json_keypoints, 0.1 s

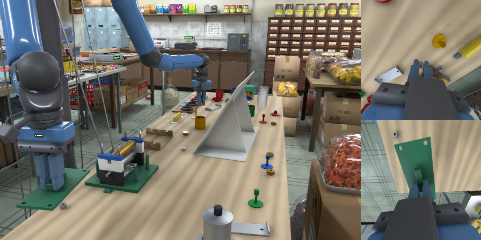R 488 -451 971, 1 0 -100, 92 40 1, 13. L 245 660 885, 0 0 -100, -71 -70 0, 15. Base. Camera 1010 -815 1273, -50 82 -28, 85 52 1
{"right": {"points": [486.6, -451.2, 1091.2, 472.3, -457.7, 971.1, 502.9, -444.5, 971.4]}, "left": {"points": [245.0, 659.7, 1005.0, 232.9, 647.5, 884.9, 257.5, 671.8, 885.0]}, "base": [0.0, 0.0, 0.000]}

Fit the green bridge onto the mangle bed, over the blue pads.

{"right": {"points": [486.8, -451.3, 1102.0, 478.5, -455.1, 981.9, 497.1, -447.1, 982.0]}, "left": {"points": [245.2, 660.0, 1014.7, 238.1, 652.5, 894.7, 252.6, 666.9, 894.7]}, "base": [0.0, -0.1, 0.000]}
